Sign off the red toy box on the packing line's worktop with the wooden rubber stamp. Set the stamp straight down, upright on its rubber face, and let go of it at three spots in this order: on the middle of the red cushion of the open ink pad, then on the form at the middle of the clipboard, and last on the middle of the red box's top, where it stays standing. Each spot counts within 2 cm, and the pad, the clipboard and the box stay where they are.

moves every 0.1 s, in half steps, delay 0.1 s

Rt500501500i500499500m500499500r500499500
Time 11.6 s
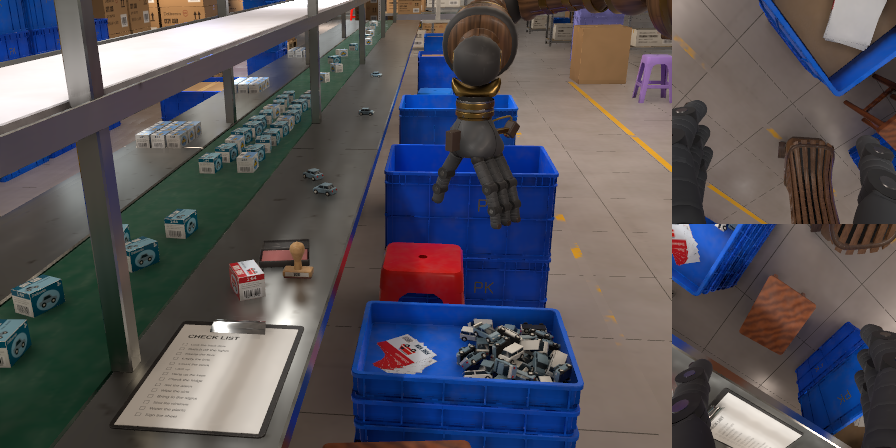C520 R552592525500600500561500421126t500425645i523574647m500574647r477574647e578515605 L583591347500600500439500580126t500576645i523426647m500426647r477426647e649554398

R488510504498512500500t500509500i500491500m500491500r500491500
R472528509498532498500t500512500i500488500m500488500r500488500
R451544523496552490500t500511500i500489500m500489500r500489500
R433554535494570482500t500509499i500490499m500490499r500490499 L500498502
R421550544492580478500t500507499i500489499m500489499r500489499
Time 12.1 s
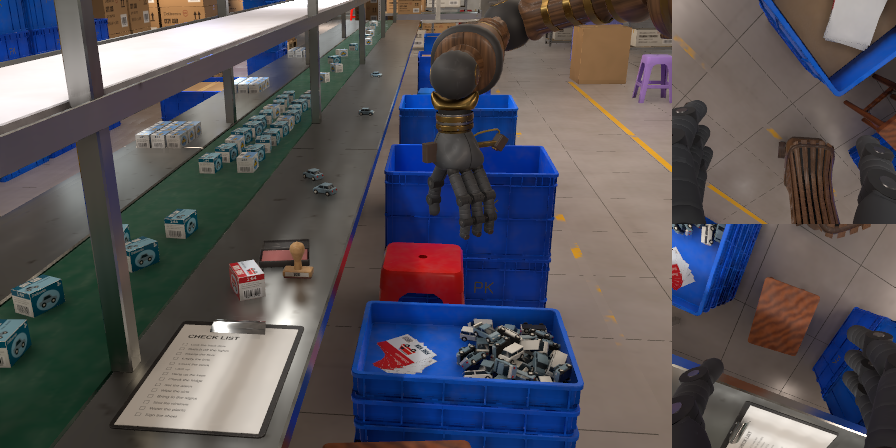C520 R544599529505600497535495406108t500436646i523561647m500561647r477561647e582526605 L583591347500600500439500580126t500576645i523426647m500426647r477426647e649554398

R421542550489584474500t500506500i500489500m500489500r500489500
R423534556487584474500t500506500i500488500m500488500r500488500
R425530558485584476500t500507500i500487500m500487500r500487500
R427528562482584480500t500508500i500489500m500489500r500489500
R429526566480586484500t500509500i500495500m500495500r500495500
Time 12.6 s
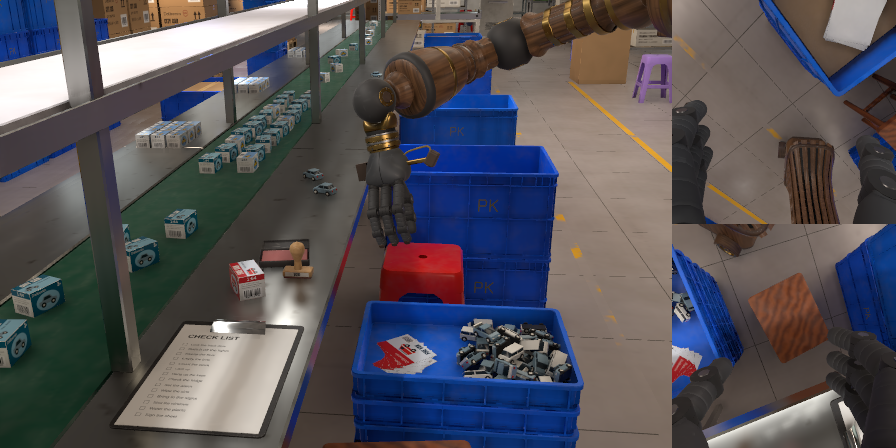C520 R523609543519594473454485412082t500444645i523544647m500544647r477544647e583535602 L583591347500600500439500580126t500576645i523426647m500426647r477426647e649554398

R428524570480586488500t500510499i500497500m500497500r500497500
R428520572480586490500t500510500i500498500m500498500r500498500
R430514575480586490500t500501500
R432510577478586492500t500509500i500493500m500493500r500493500
R436510579478586494500t500504500i500499500m500499500r500499500
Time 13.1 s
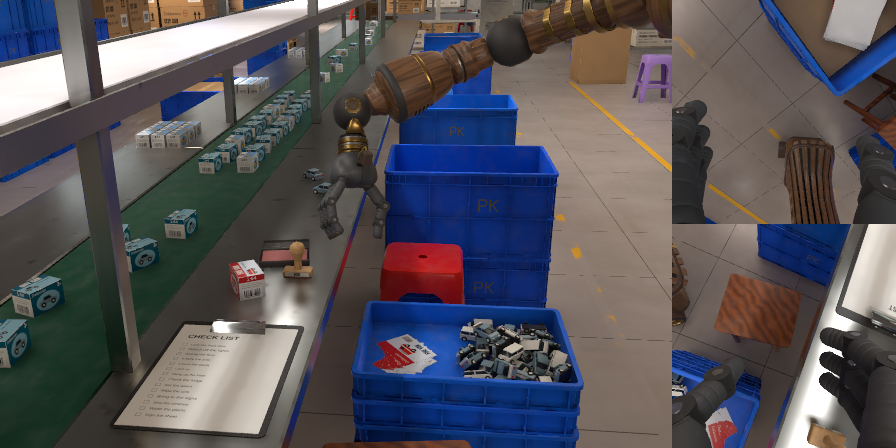C520 R503615562497585447404483479067t500454645i523539647m500539647r477539647e584534604 L583591347500600500439500580126t500576645i523426647m500426647r477426647e649554398

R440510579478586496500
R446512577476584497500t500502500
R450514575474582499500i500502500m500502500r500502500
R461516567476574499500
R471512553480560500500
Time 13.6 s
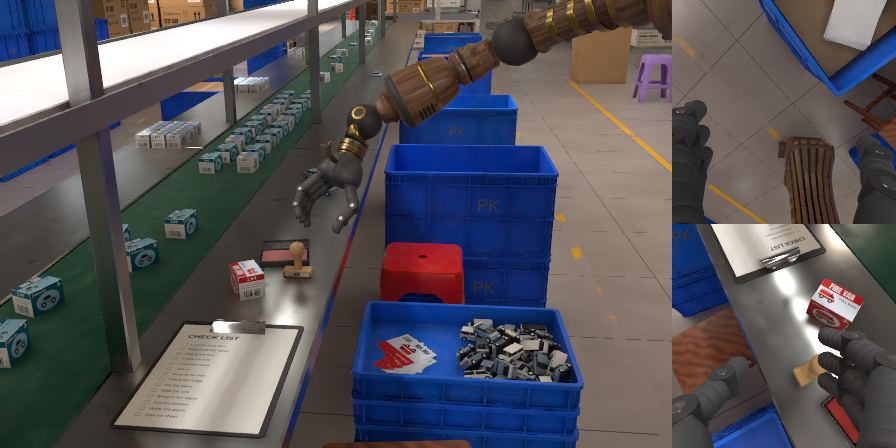C520 R487618584456573448419492558062t500459645i523538647m500538647r477538647e587534606 L583591347500600500439500580126t500576645i523426647m500426647r477426647e649554398

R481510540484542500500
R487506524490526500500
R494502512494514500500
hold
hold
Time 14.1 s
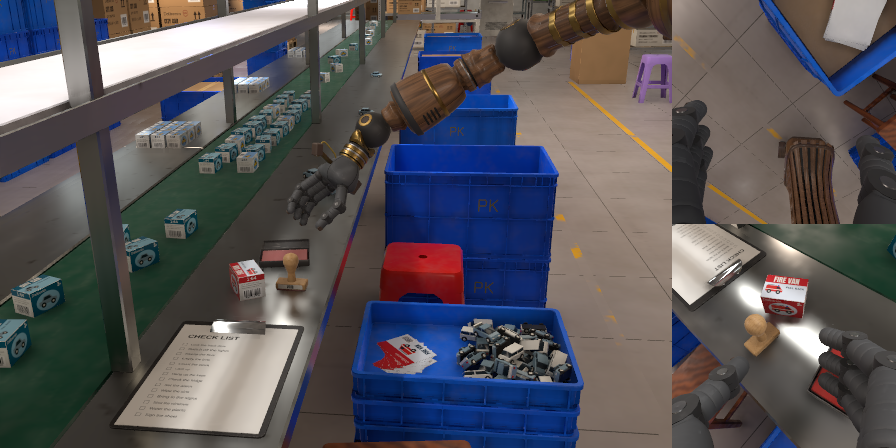C520 R482620592442568455439501579062t500459645i523539647m500539647r477539647e589536606 L583591347500600500439500580126t500576645i523426647m500426647r477426647e649554398

hold
hold
R498498490502508500500
R498498478502516500500
R501498470500518500500
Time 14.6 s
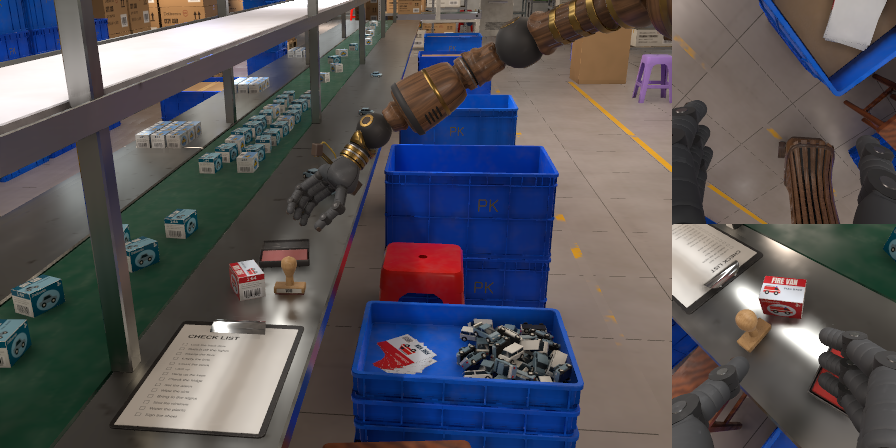C520 R482619590440568458443500582062t500459645i523539647m500539647r477539647e589535607 L583591347500600500439500580126t500576645i523426647m500426647r477426647e649554398

R503500468500518500500
R501500470500518500500
R501500470500520500500
R501498472500516500500
R500500478500510500500
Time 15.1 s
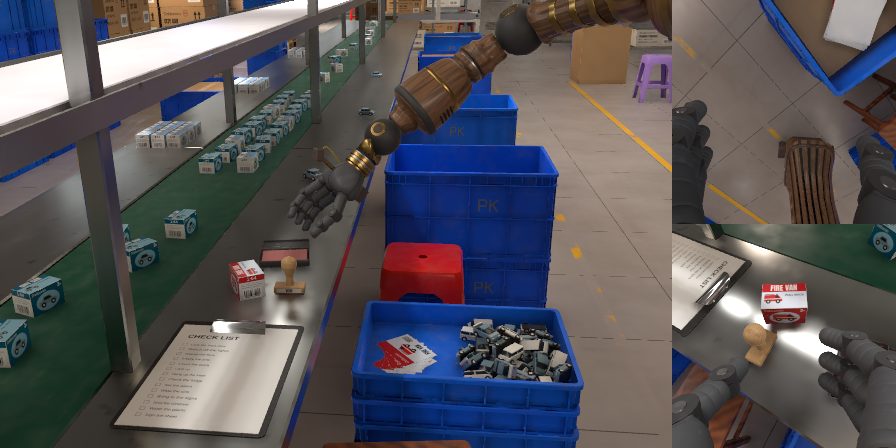C520 R482620582433568469458500591062t500459645i523539647m500539647r477539647e589529609 L583591347500600500439500580126t500576645i523426647m500426647r477426647e649554398

R500500484500508500500
R500500486498506500500
R500500486498506500500
R500500484500506498500
R498498486500506500500
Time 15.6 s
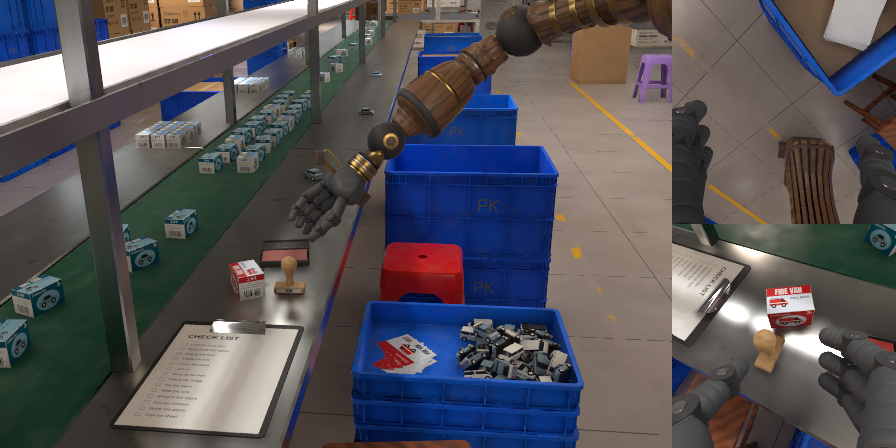C520 R482620578432568473464500593062t500459645i523539647m500539647r477539647e590530609 L583591347500600500439500580126t500576645i523426647m500426647r477426647e649554398

R498500486500508500500
R500502486500508500500
R500500486500506500500
R500500488500506500500
R498498486500506500500
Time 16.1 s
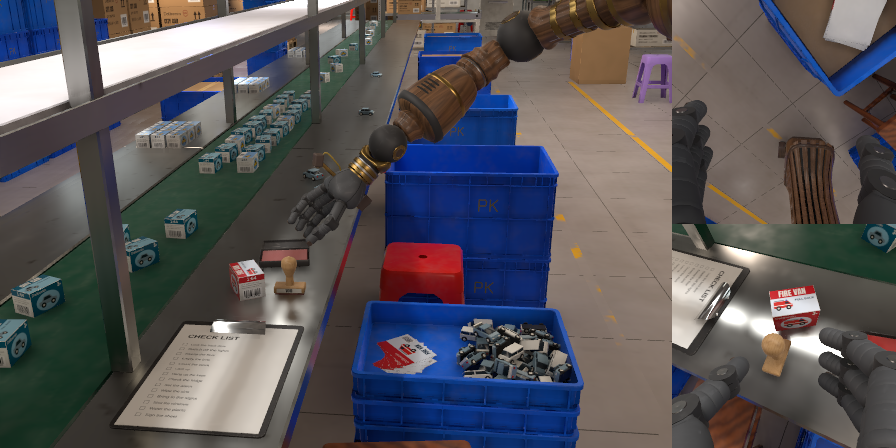C520 R482620574430568478470500595062t500459645i523539647m500539647r477539647e590532609 L583591347500600500439500580126t500576645i523426647m500426647r477426647e649554398

R498500486500506500500
R498502486500508502500
R490516482500516502500
R479534476500528500500
R475546473500530500500t500505500i500495500m500495500r500495500
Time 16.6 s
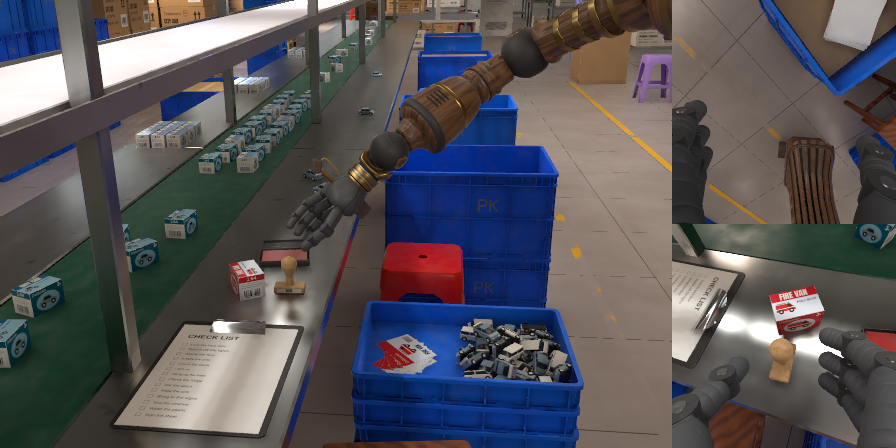C520 R480623570428568486481500598062t500459645i523539647m500539647r477539647e592540606 L583591347500600500439500580126t500576645i523426647m500426647r477426647e649554398

R474548483500522500500
R480542494500514500500i500495500m500495500r500495500
R488528498t500505500i500495500m500495500r500495500
R494514500t500505500i500495500m500495500r500495500
R498504502t500504499i500498500m500498500r500498500
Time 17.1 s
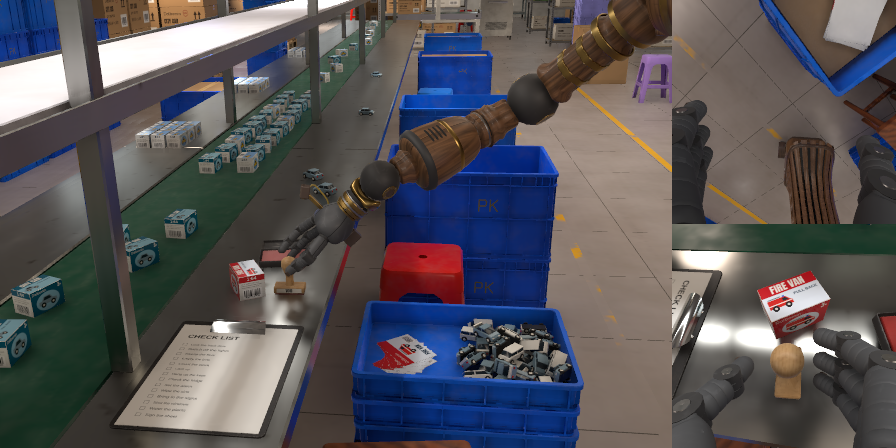C520 R474633566427568497496500600051t500464645i523533647m500533647r477533647e593561592 L582591347500600500439500580126t500576645i523426647m500426647r477426647e649554398

Rt500511497i500494499m500494499r500494499
Rt500503499i500498500m500498500r500498500
Rt500509498i500495499m500495499r500495499
Rt500504501i500494500m500494500r500494500
Rt500510501i500489500m500489500r500489500
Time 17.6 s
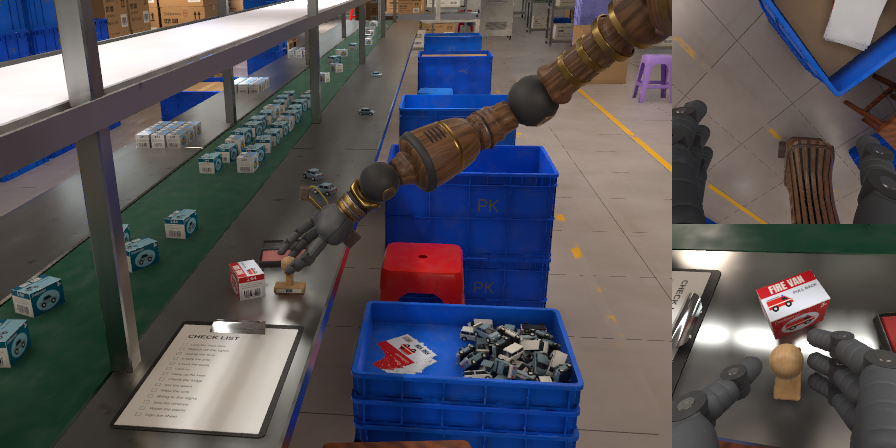C520 R474633566426568497496500600038t500472644i523528646m500528646r477528646e593561591 L583591347500600500439500580126t500576645i523426647m500426647r477426647e649554398

Rt500499501i500500501m500500501r500500501
Rt500504500i500498500m500498500r500498500
R500500500t500503499i500500499m500498499r500500499
Rt500506499i500496499m500496499r500496499
hold
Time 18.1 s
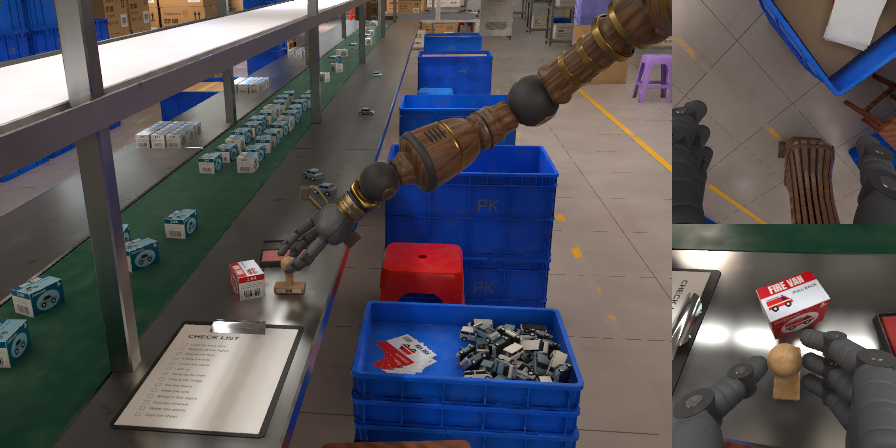C520 R474634567426568497496500600029t500477644i523522646m500523646r477522646e593561591 L583591347500600500439500580126t500576645i523426647m500426647r477426647e649554398

Ri500498500r500498500
Ri500499500m500495499r500499500
Ri500499500r500499500
Rm500494499
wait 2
R500486502
R500470506
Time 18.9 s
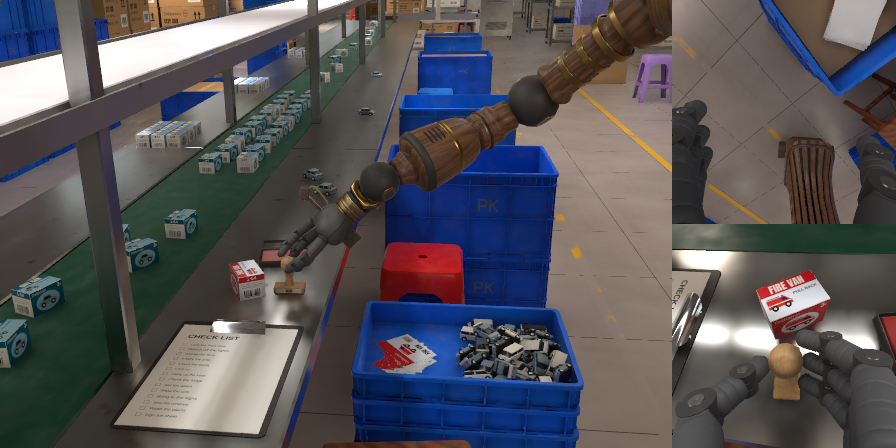C520 R474633567426568497496500600027t500479644i523519646m500523647r477519646e593561591 L583591347500600500439500580126t500576645i523426647m500426647r477426647e649554398

R495452528502502500500
R493444554500504500500
R490458580500508500500
R486476600500512500500
R484492608500512500500
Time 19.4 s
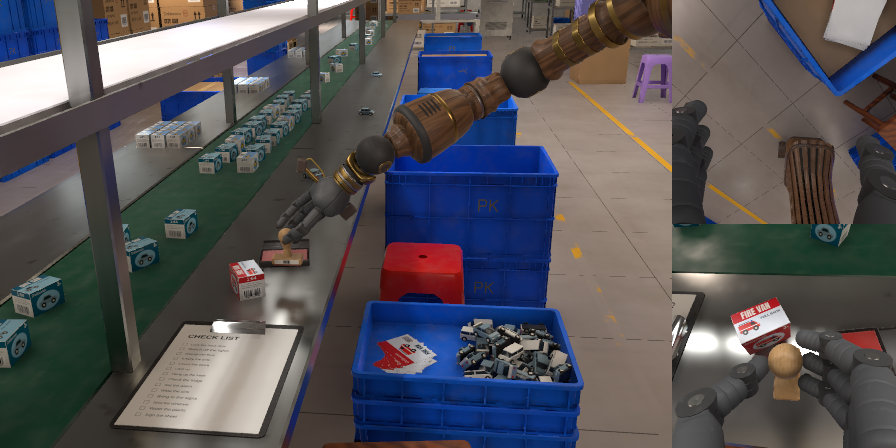C520 R472622581426568501501500600027t500478644i523519646m500523647r477519646e591549600 L583591347500600500439500580126t500576645i523426647m500426647r477426647e649554398

R486502604500512500500
R488510588500512500500
R491514568500512500500
R495518544500510500500
R498518522
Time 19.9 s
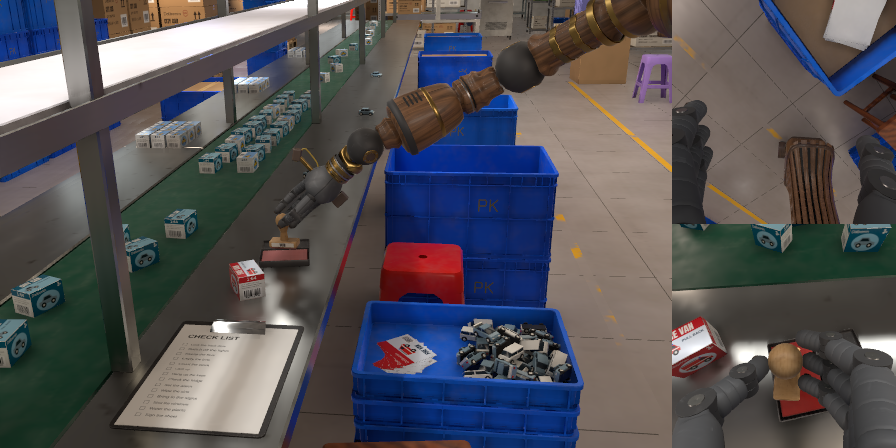C520 R469624604427568508512500599027t500478644i523519646m500523647r477519646e588546600 L583591347500600500439500580126t500576645i523426647m500426647r477426647e649554398

R498512508
R498504502502502502500
hold
hold
R502508500
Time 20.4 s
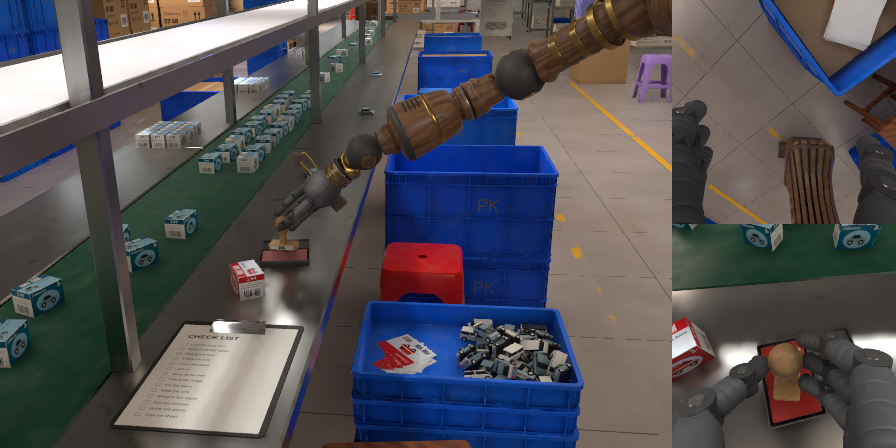C520 R468627606427567510513500599027t500478644i523519646m500523647r477519646e588549597 L583591347500600500439500580126t500576645i523426647m500426647r477426647e649554398

R502518500
R500520500
R500514498m500496499
Rt500501500m500499500
R502504500t500499500i500501500m500501500r500501500
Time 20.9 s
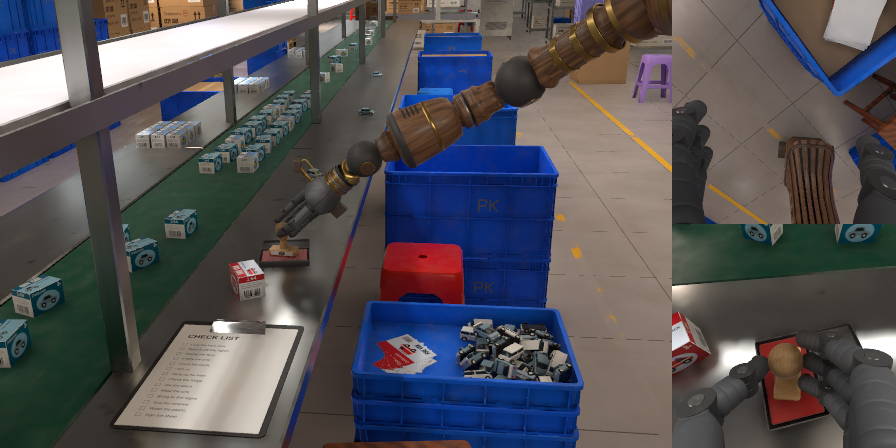C520 R468630606427567510513500599027t500479644i523519646m500524647r477519646e588552595 L583591347500600500439500580126t500576645i523426647m500426647r477426647e649554398

Rt500497500i500503500m500502500r500503500
Rt500496500i500504500m500503500r500504500
Rt500495500i500505500m500504500r500505500
Rt500490500i500510500m500508499r500510500
Ri500509501m500506500r500509501
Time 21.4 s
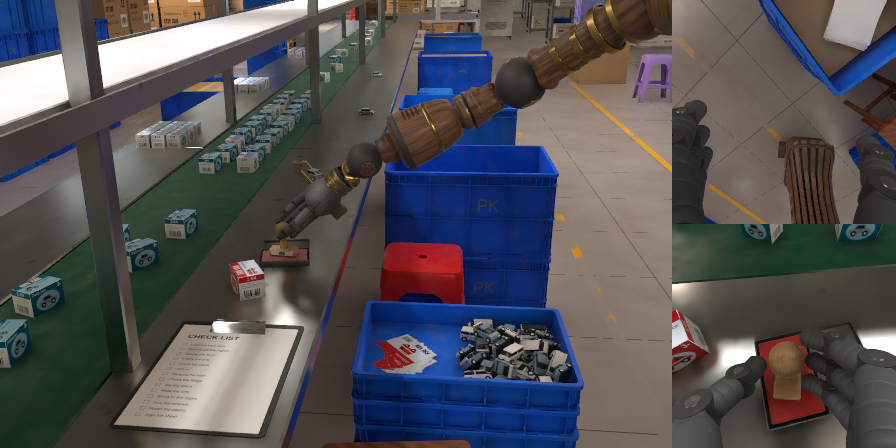C520 R468631606427567510513500599035t500474645i523523646m500528647r477523646e587553594 L582591347500600500439500580126t500576645i523426647m500426647r477426647e649554398

hold
Rt500496500i500504501m500501500r500504501
hold
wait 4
R500498502
hold
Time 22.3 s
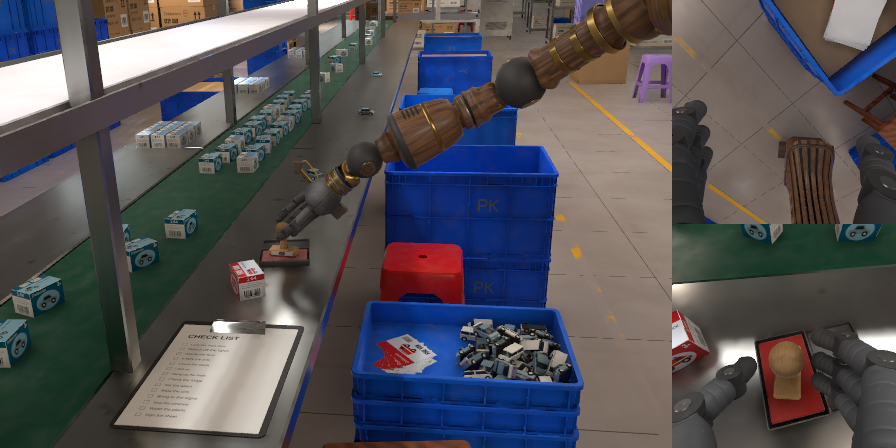C520 R468631606427567510513500599048t500466645i523532647m500532647r477532647e587553594 L583591347500600500439500580126t500576645i523426647m500426647r477426647e649554398

R502498500
R502498500
hold
Ri500499500r500499500
R498498498t500503500i500498500m500498500r500498500
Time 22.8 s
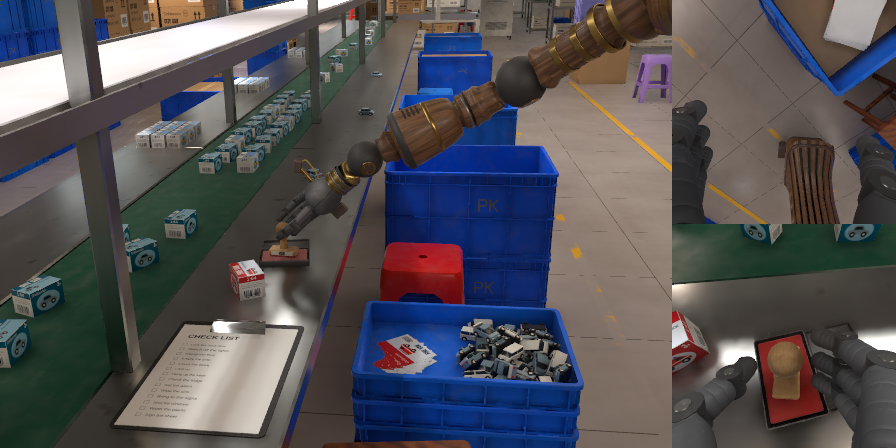C520 R468630606427567510513500599048t500466645i523532647m500532647r477532647e588553595 L583591347500600500439500580126t500576645i523426647m500426647r477426647e649554398

R496496498i500496500m500496500r500496500
Rt500511500i500488500m500488500r500488500
Rt500512500i500487500m500488500r500487500
Rt500512500i500489500m500489500r500489500
Rt500505501m500494500
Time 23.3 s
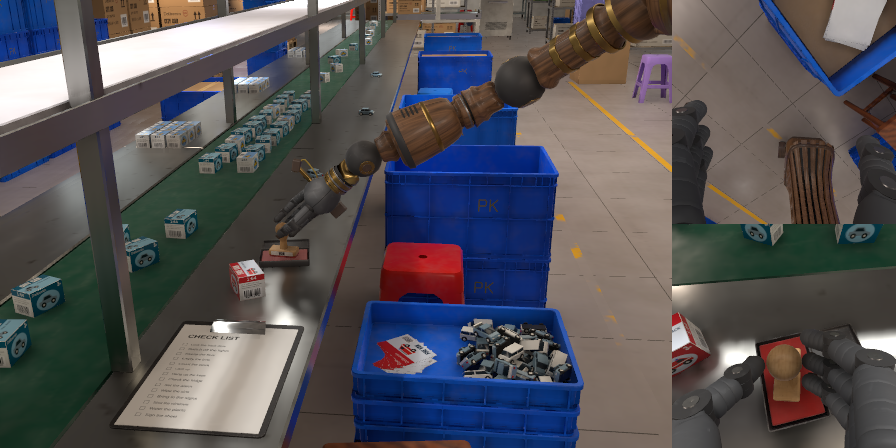C520 R468630606427567510513500599029t500475645i523521647m500522647r477521647e587553594 L583591347500600500439500580126t500576645i523426647m500426647r477426647e649554398

Rt500500499i500499499m500498499r500499499
Rt500503498i500499499m500496498r500499499
Rt500504498m500495498
Rt500506499i500498500r500498500
Rt500505499m500495499
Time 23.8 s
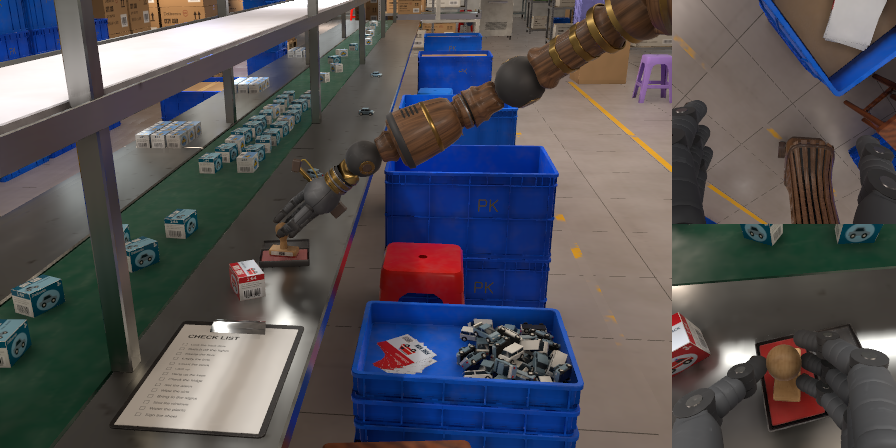C520 R468630606427567510513500599027t500477645i523517646m500522647r477517646e587553594 L583591347500600500439500580126t500576645i523426647m500426647r477426647e649554398

hold
Rm500494499
Rt500505499
R500496500
R500484498
R500470494i500499500m500492498r500499500
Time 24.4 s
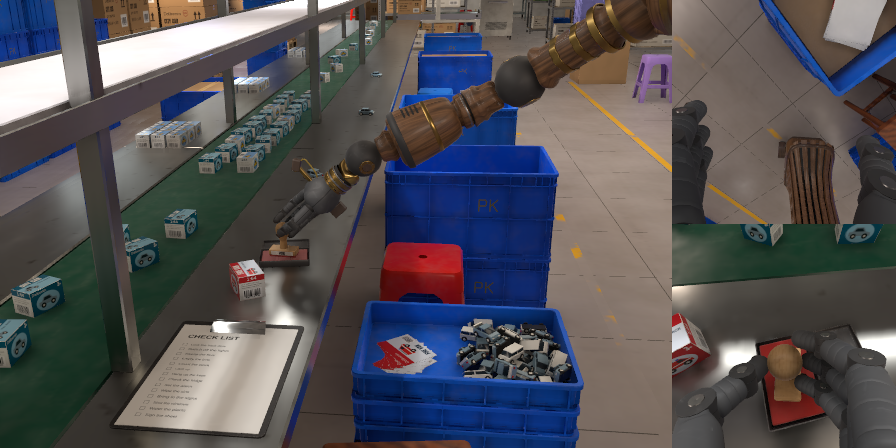C520 R468630606427567510514500599027t500478645i523516646m500523647r477516646e587552594 L583591347500600500439500580126t500576645i523426647m500426647r477426647e649554398

R496454478
R493444456500498500500
R490452428500496498500
R486466408498494498500
R482480400498492500500
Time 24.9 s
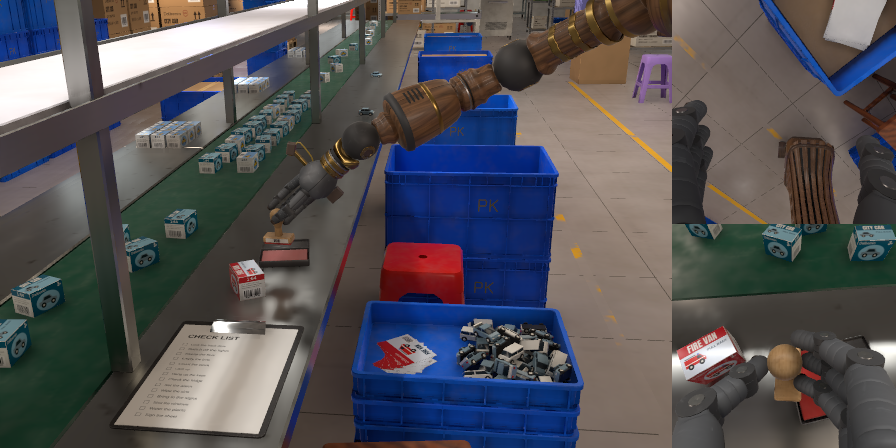C520 R466618594427568509512500599027t500478645i523515646m500522647r477515646e587545600 L583591347500600500439500580126t500576645i523426647m500426647r477426647e649554398

R482490398500492500500
R484496396500490500500
R484498396500490500500
R484498398500490502500
R482498398500490502500
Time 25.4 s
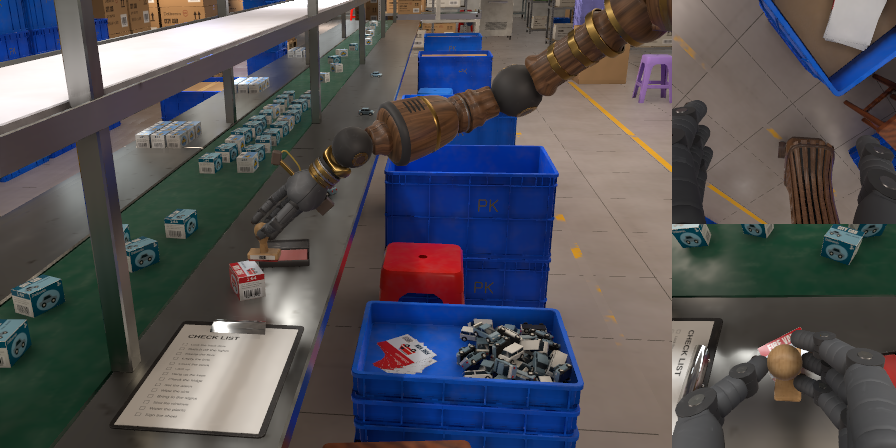C520 R461616565427568502503500600027t500478645i523515646m500522647r477515646e585556589 L583591347500600500439500580126t500576645i523426647m500426647r477426647e649554398

R482500398500488500500
R484500398500488500500
R484500398500490500500
R484498398498490500500
R484498398498490500500
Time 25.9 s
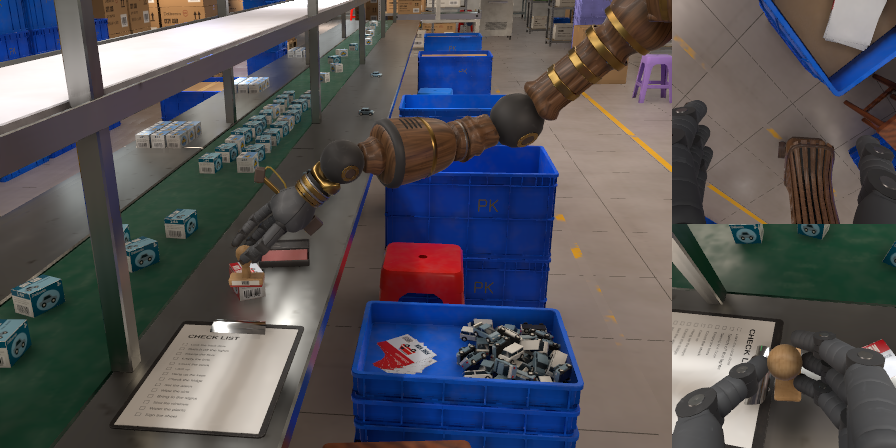C520 R456616536427568495493500600027t500478645i523515646m500522647r477515646e580566569 L583591347500600500439500580126t500576645i523426647m500426647r477426647e649554398

R484500398500490500500
R484502398500490500500
R484506398500490500500
R484516402500492500500
R486528412500492500500
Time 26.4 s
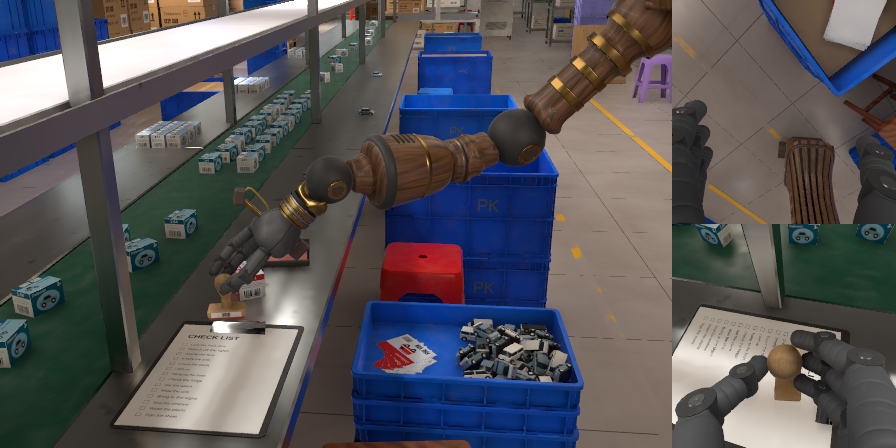C520 R451618508428568488483500599027t500478645i523515646m500522647r477515646e575569546 L583591347500600500439500580126t500576645i523426647m500426647r477426647e649554398

R491540434500494500500
R495546458500496502500
R496538480500496502500
R500526494
R500512500
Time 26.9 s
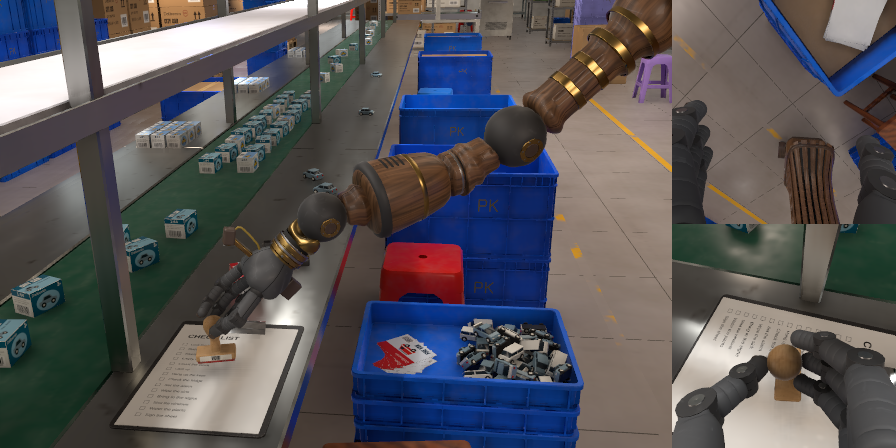C520 R449628494428567484479499598027t500478645i523515646m500522647r477515646e570564529 L583591347500600500439500580126t500576645i523426647m500426647r477426647e649554398

hold
hold
hold
R502508502
R502516502
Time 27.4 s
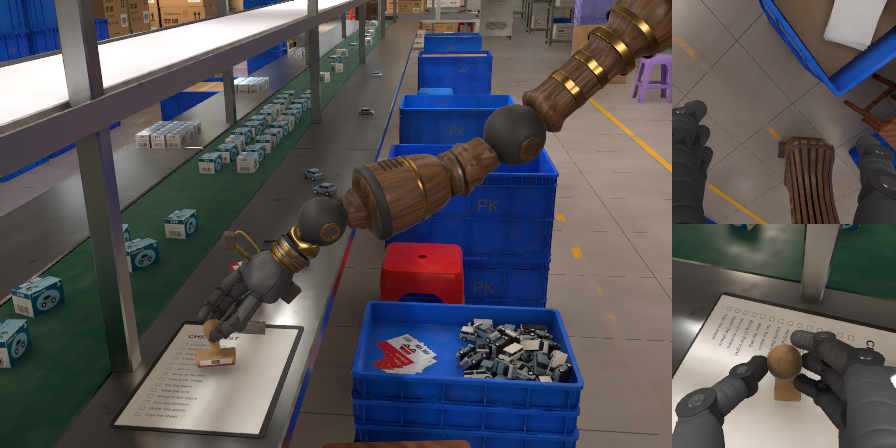C520 R449629494428567484479500598027t500478645i523515646m500522647r477515646e569563528 L583591347500600500439500580126t500576645i523426647m500426647r477426647e649554398

R500516500
R500512500t500503499m500494498
Rt500501500m500498500
R502502500t500499500i500501500m500501500r500501500
Rt500498500i500503500m500502500r500503500
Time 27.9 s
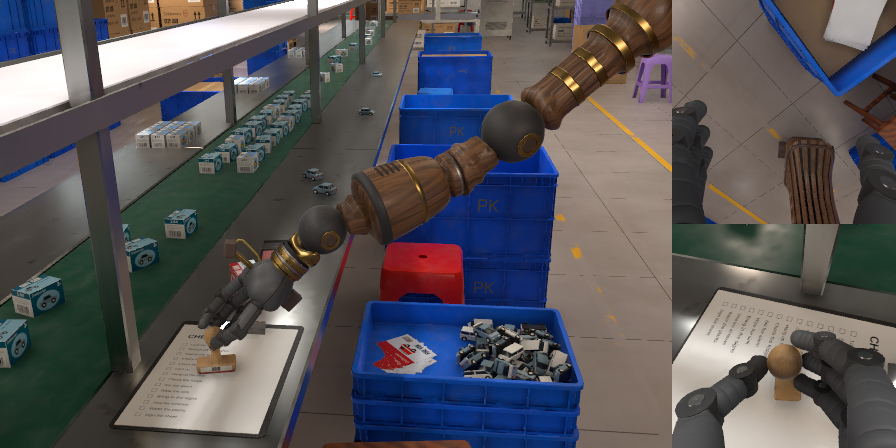C520 R449633494428567484479500598028t500478645i523515646m500523648r477515646e568562526 L583591347500600500439500580126t500576645i523426647m500426647r477426647e649554398

Rt500496500i500504500m500503500r500504500
Rt500495500i500505500m500504500r500505500
Rt500488500i500515500m500510499r500515500
Rt500491500
Rm500505499
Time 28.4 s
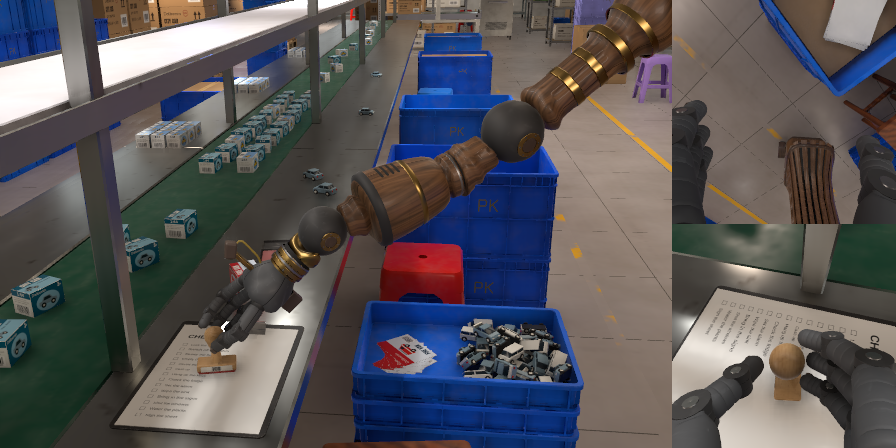C520 R449633494428567484479500598042t500470645i523524646m500530647r477524646e568562526 L583591347500600500439500580126t500576645i523426647m500426647r477426647e649554398

hold
Ri500502500r500502500
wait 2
R500496500t500502500i500499500m500499500r500499500
Rt500505499i500498500m500497500r500498500
R500496502t500508500i500493500m500492500r500493500
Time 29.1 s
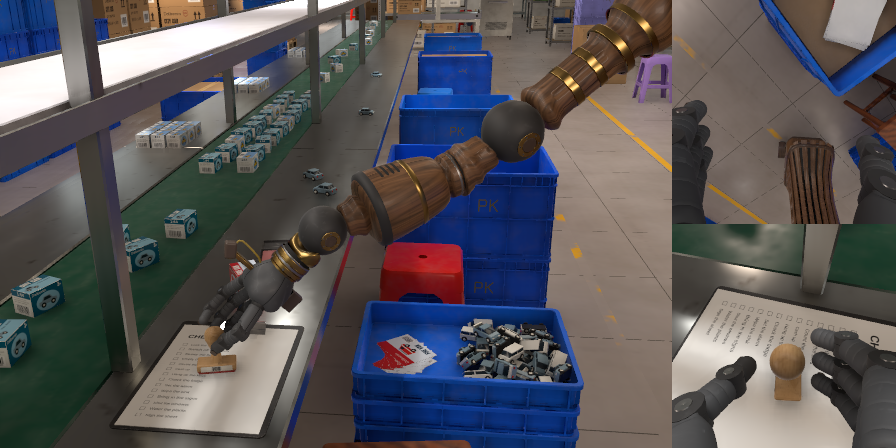C520 R449633494428567484479500598049t500466645i523532646m500533647r477532646e568562526 L583591347500600500439500580126t500576645i523426647m500426647r477426647e649554398

R500498502t500512500i500489500m500488500r500489500
Rt500512500i500489500m500488500r500489500
Rt500501500i500500501m500499500r500500501
Rt500505499i500498500m500498499r500498500
Rm500497498
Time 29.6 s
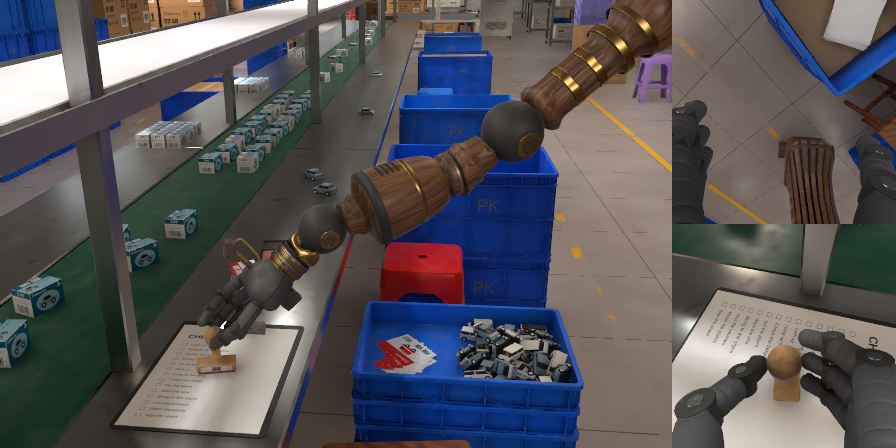C520 R449632494428567484479500598030t500476645i523522647m500524647r477522647e568562526 L583591347500600500439500580126t500576645i523426647m500426647r477426647e649554398

Rt500506498i500497499m500495499r500497499
Ri500497499r500497499
hold
Rt500504499m500495499
R500496500
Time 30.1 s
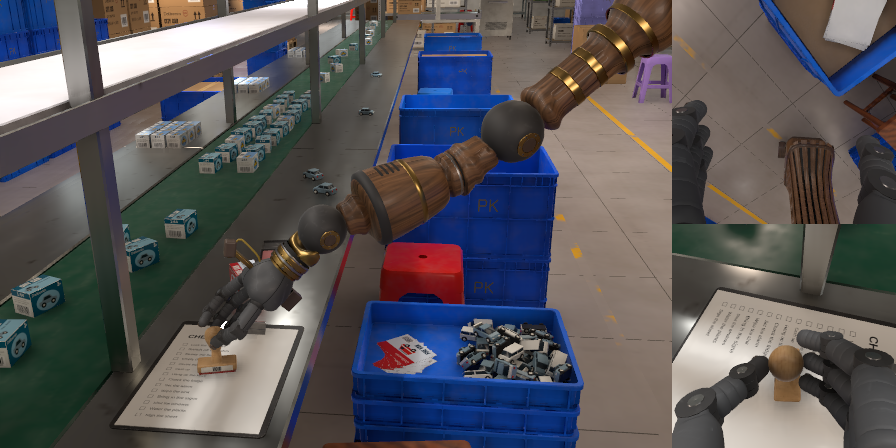C520 R449633494428567484479500598027t500479644i523520646m500524647r477520646e568562526 L583591347500600500439500580126t500576645i523426647m500426647r477426647e649554398

R500486500
R500474502
R500452512
R501436526500502500500
R503432550500504500500
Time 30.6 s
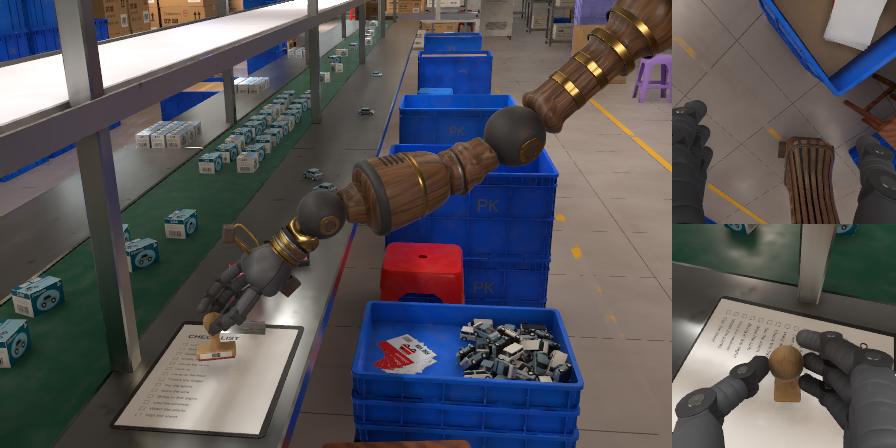C520 R449625496428568485479500598027t500479644i523520646m500524647r477520646e570564530 L582591347500600500439500580126t500576645i523426647m500426647r477426647e649554398

R504442572500506500500
R504458588500508500500
R504474594498510500500
R504488598498510500500
R504496600500510500500
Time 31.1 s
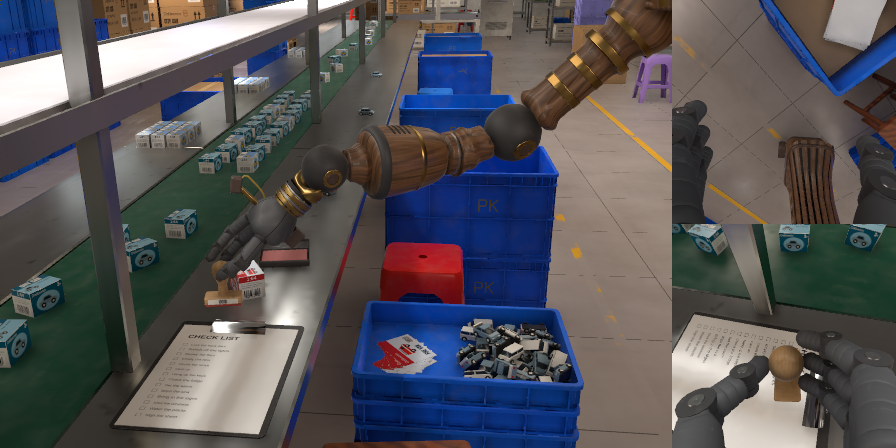C520 R450613518427568490486500599027t500479644i523520646m500524647r477520646e574567549 L583591347500600500439500580126t500576645i523426647m500426647r477426647e649554398

R506498600500510500500
R506498600500512500500
R504498600500512500500
R504500598500510500500
R504504596502510500500
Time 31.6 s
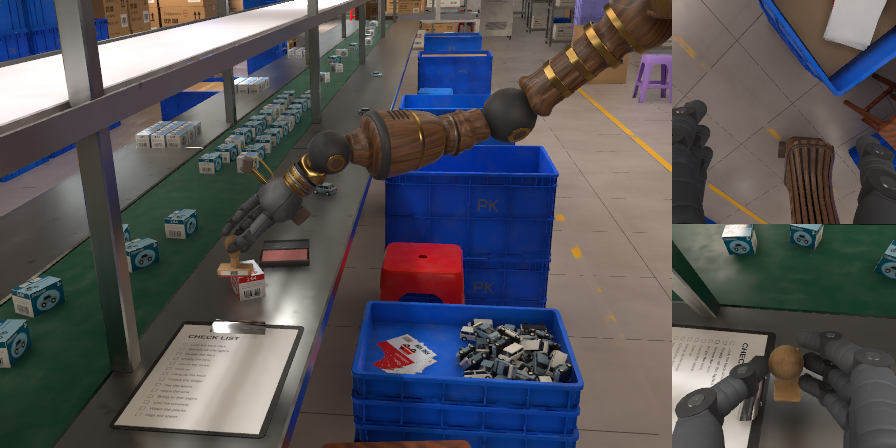C520 R451613546426568497496500600027t500479644i523520646m500524647r477520646e576563568 L583591347500600500439500580126t500576645i523426647m500426647r477426647e649554398

R504506592502510500500
R504508576500508500500
R503512560500506500500m500494498
R503516538500504500500
R502514520
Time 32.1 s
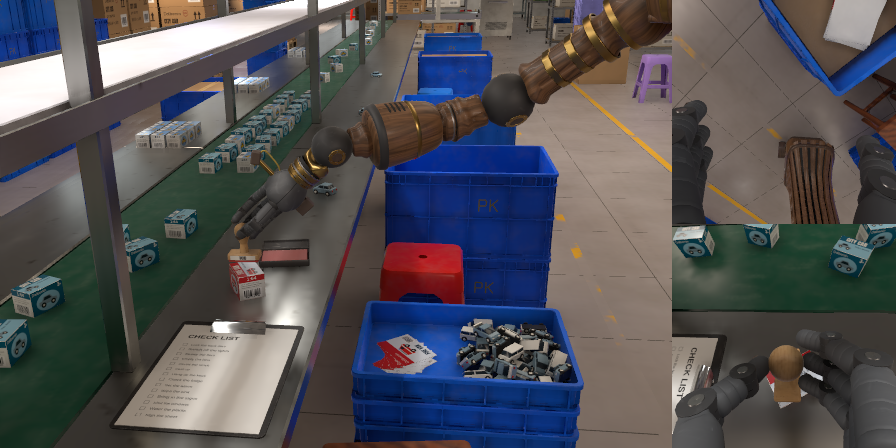C520 R452616567427568503504500600027t500479644i523520646m500524647r477520646e578558578 L583591347500600500439500580126t500576645i523426647m500426647r477426647e649554398

R502508506
hold
hold
hold
R500508500
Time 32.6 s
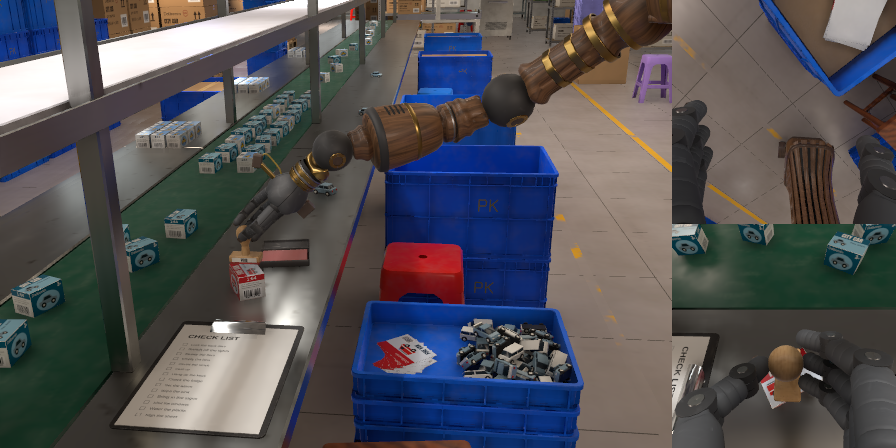C520 R452617568427568503504500600027t500479644i523520646m500523646r477520646e578559578 L583591347500600500439500580126t500576645i523426647m500426647r477426647e649554398

R500518500
R500518500
R500514500t500502500m500495499
Rt500501500m500498500
Rt500499500i500501500m500501500r500501500
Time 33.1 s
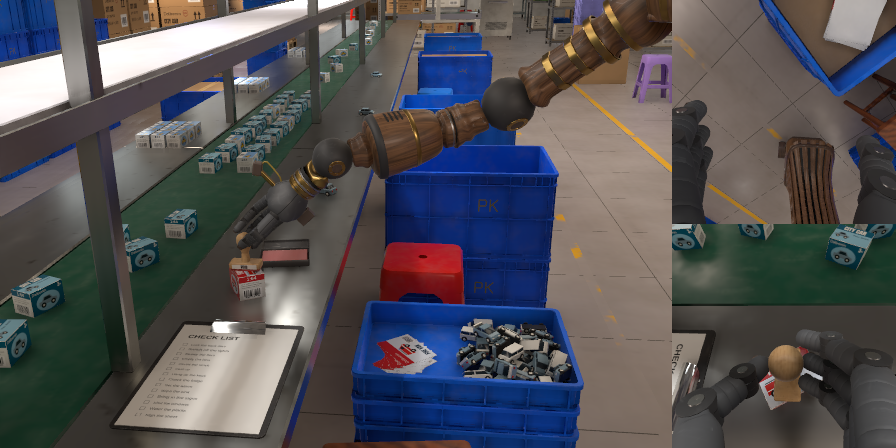C520 R452621568426568503504500600027t500478644i523520646m500523647r477520646e578560576 L583591347500600500439500580126t500576645i523426647m500426647r477426647e649554398

Rt500498500i500503500m500502500r500503500
Rt500496500i500504500m500503500r500504500
Rt500495500i500505500m500504500r500505500
Rt500490500i500510501m500508500r500510501
Rt500491500m500506500
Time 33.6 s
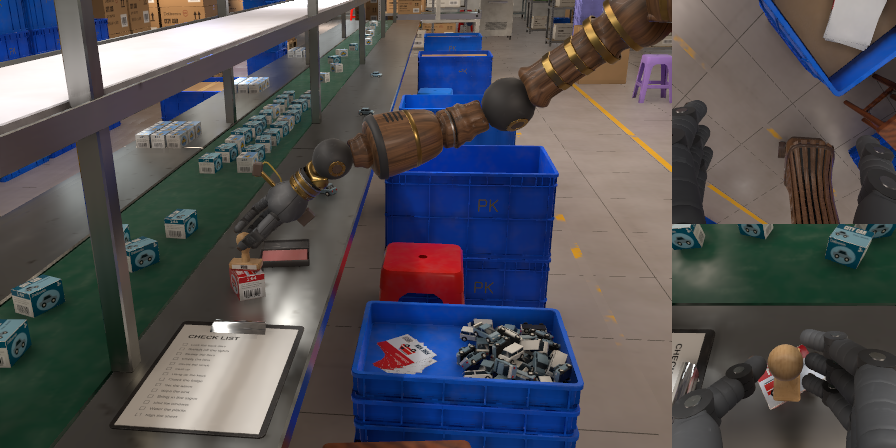C520 R452621568427568503504500600035t500474645i523524646m500527647r477524646e578560576 L582591347500600500439500580126t500576645i523426647m500426647r477426647e649554398

hold
Ri500504500r500504500
hold
hold
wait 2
R506490500t500491500i500508500m500508500r500508500
